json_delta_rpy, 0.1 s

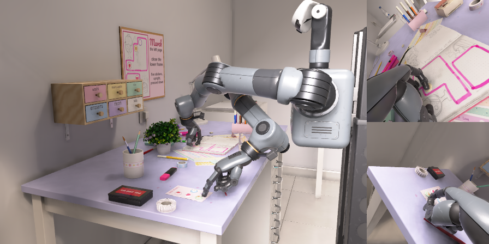R 310 289 4, 10 3 -99, 96 27 10, 0, tips 35 77 95, 30 110 121, 6 40 65, -13 38 59. L 555 -200 13, 5 12 -99, 10 99 13, 17, tips 17 -23 108, 26 -69 108, 6 -44 74, -13 -41 66. Base. Camera 155 1147 376, 31 -94 -17, -95 -31 -2

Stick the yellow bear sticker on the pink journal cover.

{"left": {"position": {"x": 0.0, "y": 0.1, "z": 4.2}, "grip": 0.20}}
